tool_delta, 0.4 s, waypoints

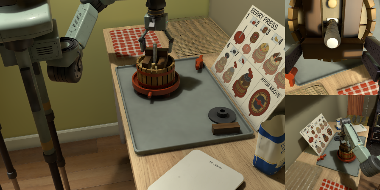R 33 600 1232, 0 100 -1, -97 0 24, 99. Base. Camera 772, -2 56 83, 100 4 0

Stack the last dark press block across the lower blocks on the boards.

R500500493500500500501 B500500500
